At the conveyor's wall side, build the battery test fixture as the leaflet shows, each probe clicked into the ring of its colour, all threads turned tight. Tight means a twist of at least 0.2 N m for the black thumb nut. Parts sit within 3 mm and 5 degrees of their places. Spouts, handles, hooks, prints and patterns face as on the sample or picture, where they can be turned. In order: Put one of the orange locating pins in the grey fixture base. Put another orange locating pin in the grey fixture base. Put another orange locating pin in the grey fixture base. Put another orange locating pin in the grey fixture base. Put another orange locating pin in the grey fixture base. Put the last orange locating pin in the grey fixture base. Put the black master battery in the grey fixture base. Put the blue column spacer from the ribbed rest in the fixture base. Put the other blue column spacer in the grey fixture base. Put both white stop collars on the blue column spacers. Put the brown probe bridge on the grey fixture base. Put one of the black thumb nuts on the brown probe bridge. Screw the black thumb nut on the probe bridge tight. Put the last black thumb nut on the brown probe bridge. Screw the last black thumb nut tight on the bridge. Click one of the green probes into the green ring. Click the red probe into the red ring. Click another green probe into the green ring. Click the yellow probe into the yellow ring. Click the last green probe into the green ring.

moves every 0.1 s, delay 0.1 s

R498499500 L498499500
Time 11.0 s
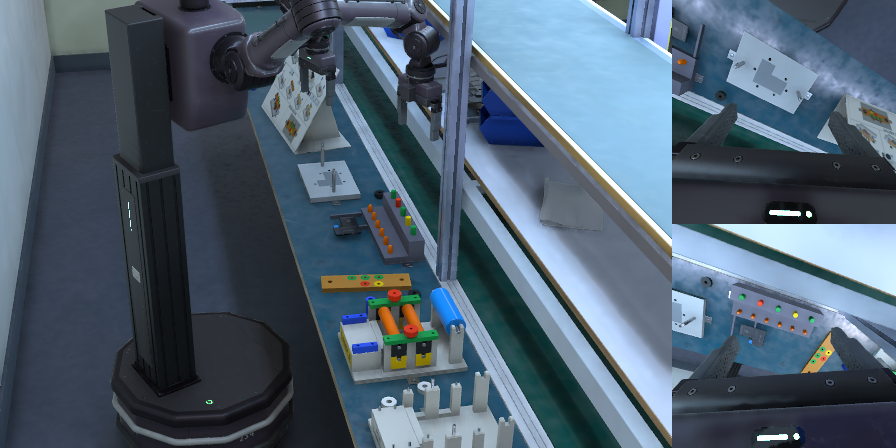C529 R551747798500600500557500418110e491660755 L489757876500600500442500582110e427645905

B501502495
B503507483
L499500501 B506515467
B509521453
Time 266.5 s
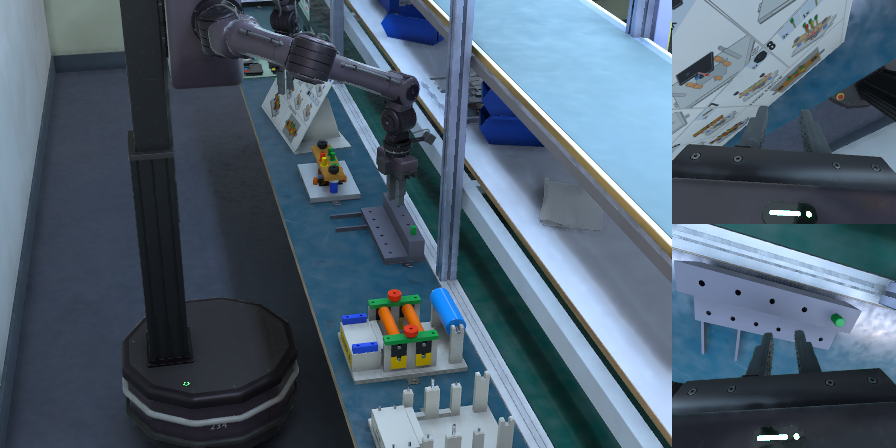C529 R540791789500600500549500413025e488685749 L464782954500600500452500412037e403689988

R518509470500508500500e506503505
R511512481499505499500e507502507
R505507491e505502504
hold
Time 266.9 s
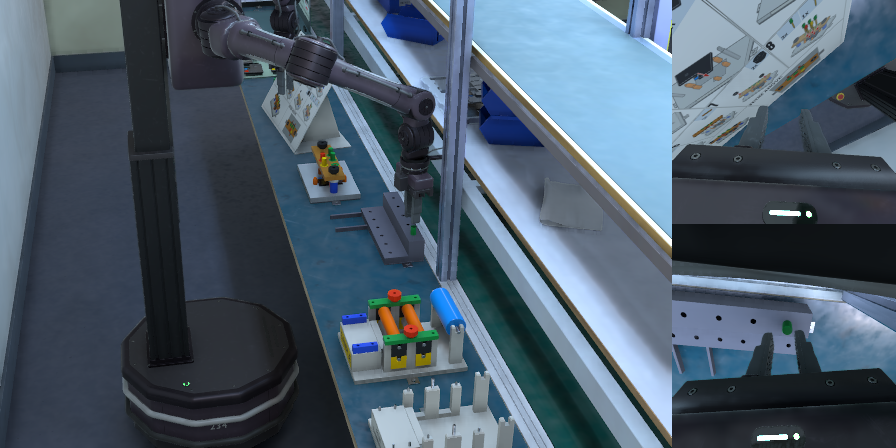C529 R548795775500600500537500407025e489687750 L464782954500600500452500412037e403689988

R499499500500500500500
hold
hold
hold
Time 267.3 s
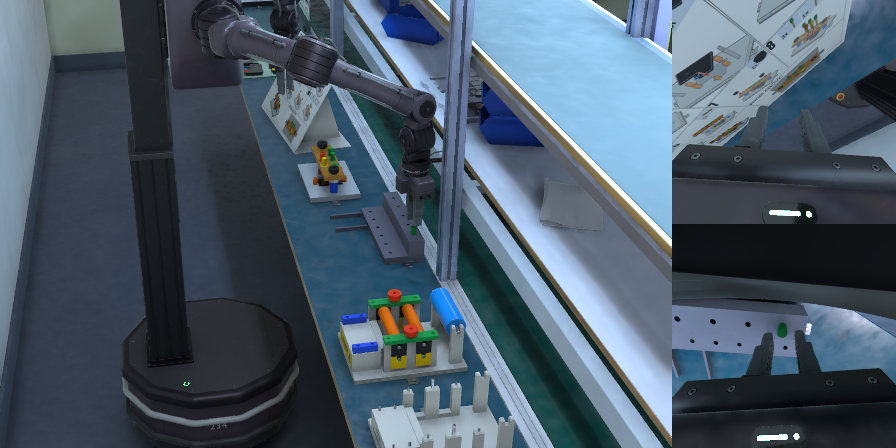C529 R549795774500600500537500407025e489687751 L464782954500600500452500412037e403689988

hold
R498499501
R498499502
hold
hold
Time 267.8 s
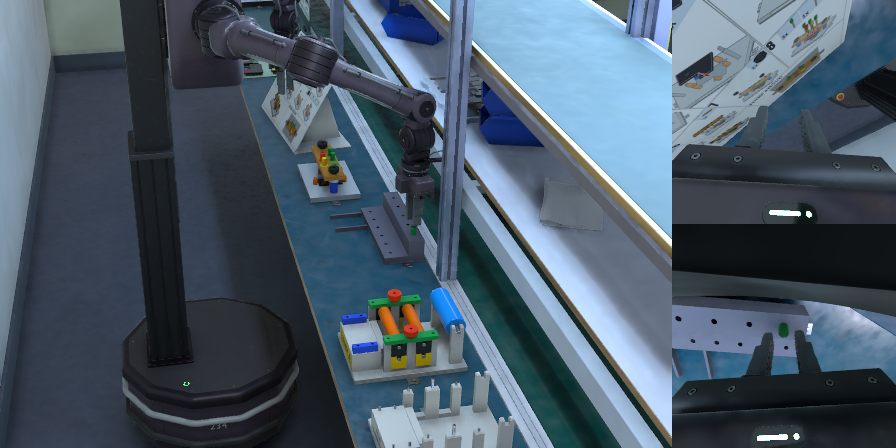C529 R549795775500600500537500407025e489687751 L464782954500600500452500412037e403689988

hold
R499512500
R499523500500500500475
R499519500
R500508500
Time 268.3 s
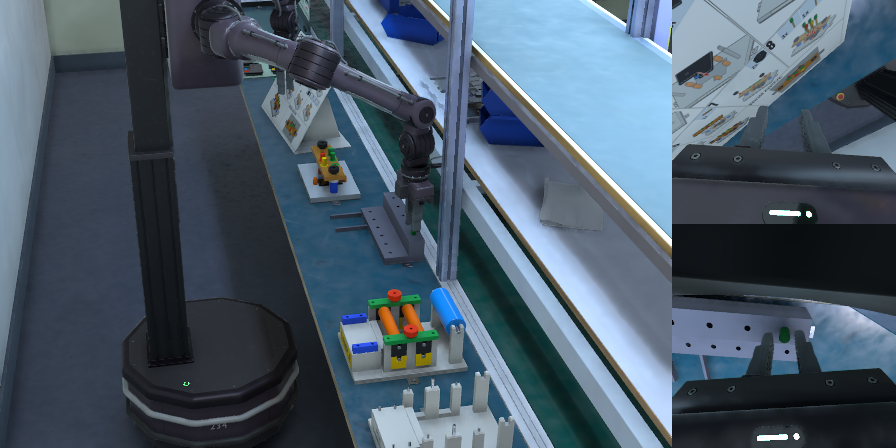C529 R549800775500600500537500407025e491689752 L464782954500600500452500412037e403689988

hold
hold
hold
hold
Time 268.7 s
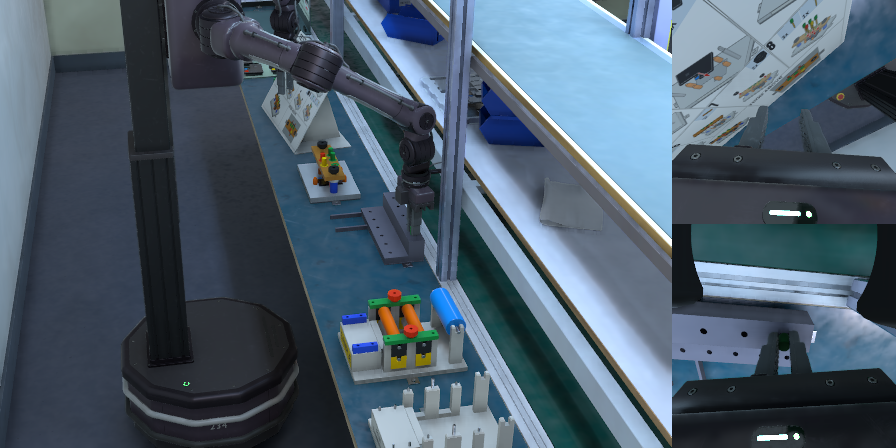C529 R549803775500600500537500407012e491690753 L464782954500600500452500412037e403689988

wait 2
R499490500
R498480500
R498475500
R499473500
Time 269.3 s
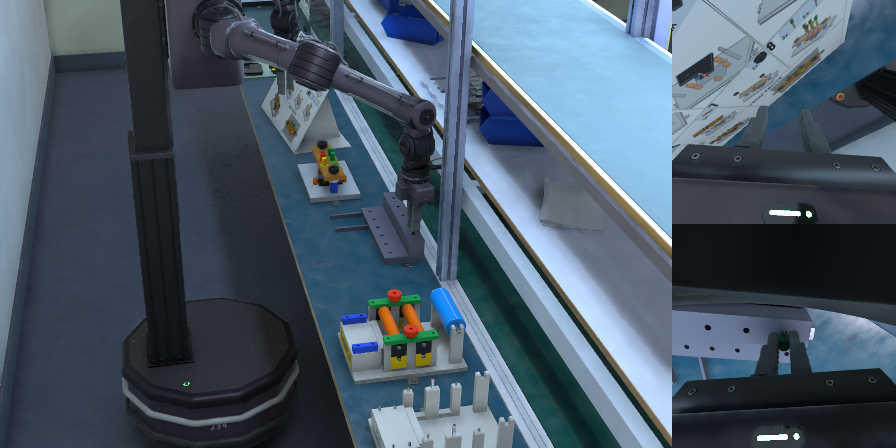C529 R549799775500600500537500407012e490689751 L464782954500600500452500412037e403689988

R499473500
R498474502500498500500
R492478514500487500500e498489499
R485484526500475500500e501489502
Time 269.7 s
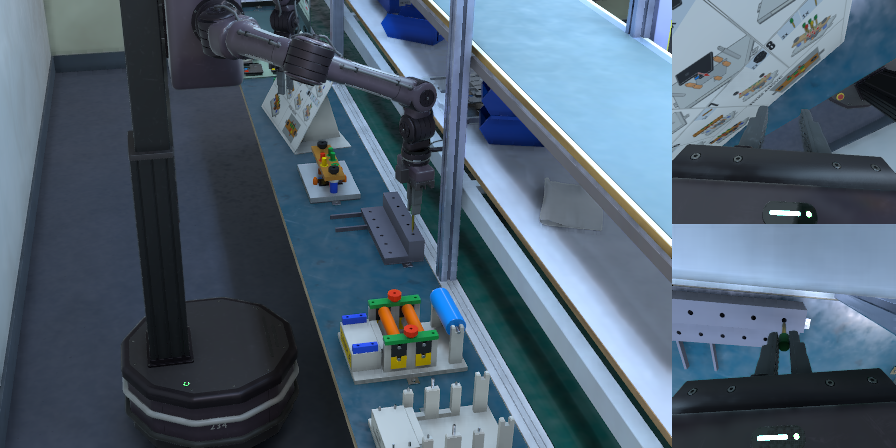C529 R549787775500600500538500407012e487685749 L464782954500600500452500412037e403689988

R480490535500467500500e504492505
R478494540500463500500
R477497541500462500500
R478496541500461500500
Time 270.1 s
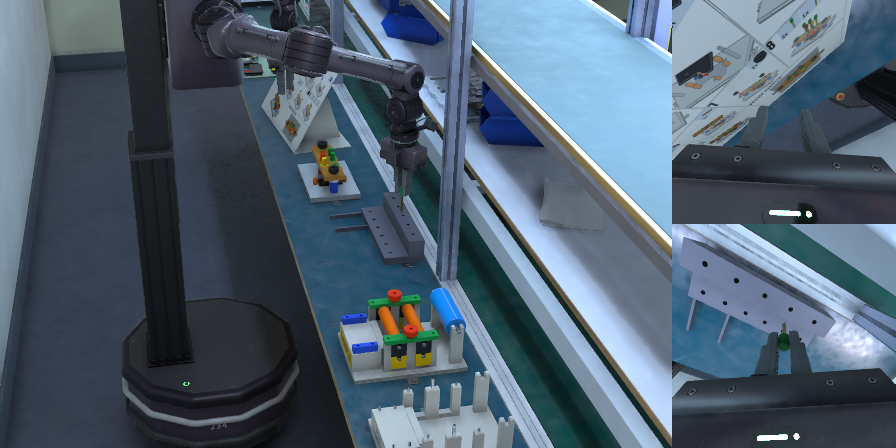C529 R541782789500600500576500434012e487681749 L464782954500600500452500412037e403689988

R478496541500461500500
R477497541500462500500e515492518
R477497541500462500500e516492520
R477496541501461500500e516491523
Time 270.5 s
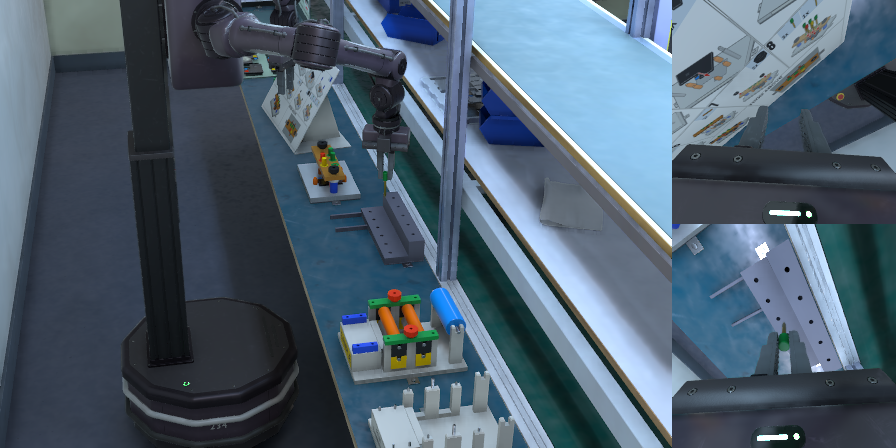C529 R531781808500600500599500488012e492678755 L464782954500600500452500412037e403689988

R477496541501461501500e517493526
R478496540500461500500e517494528
R477497540500461500500e517494530
R477496540501462500500e515493532
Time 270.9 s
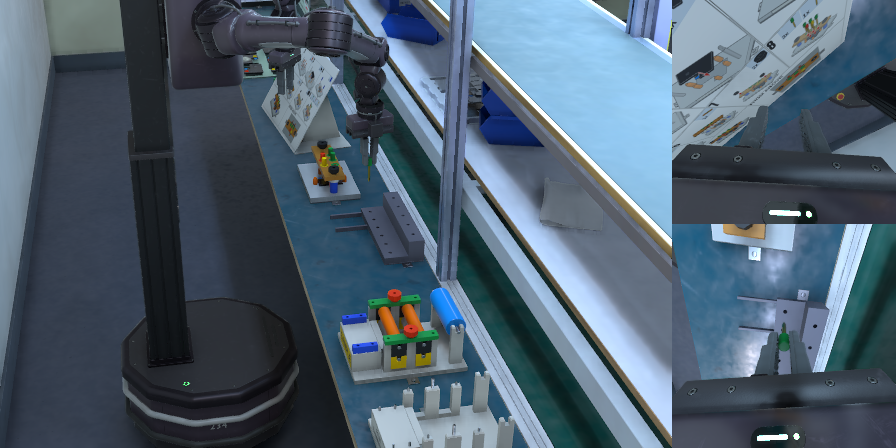C529 R522780826500600500589500547012e499675765 L464782954500600500452500412037e403689988

R477496540500462500500
R478496540500461500500
R478496541501461500500
R478497540501462500500
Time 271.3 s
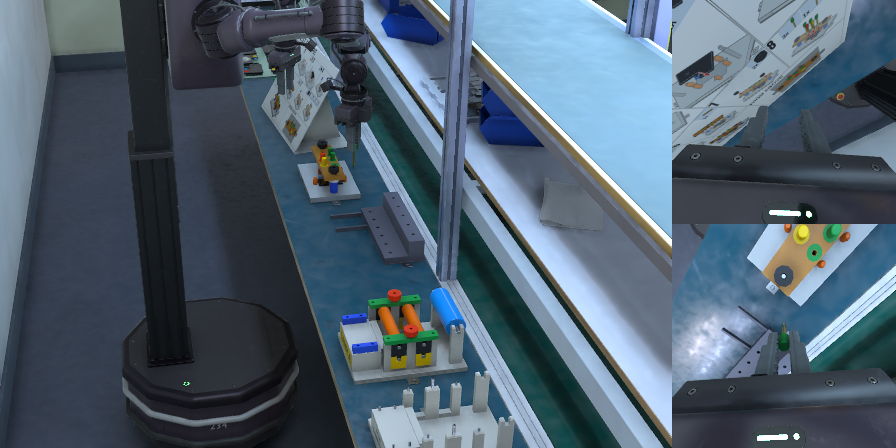C529 R512778844500600500547500588012e506672780 L464782955500600500452500412037e403689988

R479500537500462500500e507494543
R481504533500464500500e504494543
R486511524500475500500e503502533
R491516514501488500500e503511520
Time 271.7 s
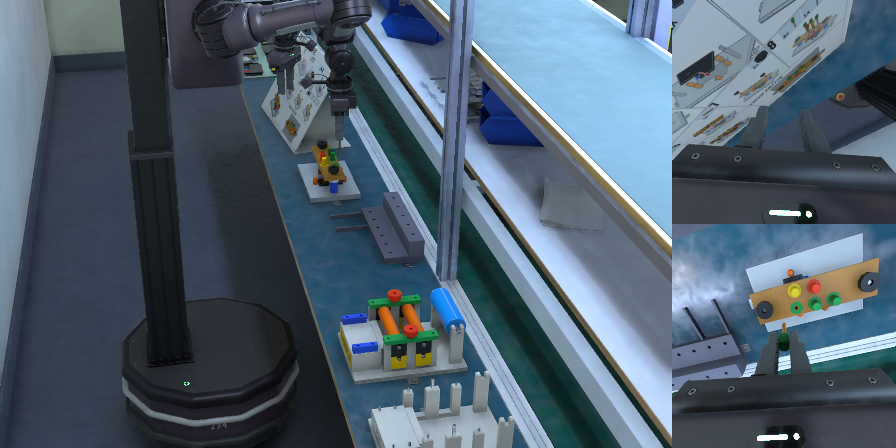C529 R503779861500600500491500600012e509669799 L464782955500600500452500412037e403689988

R495511506
hold
R500500498500500500500
hold
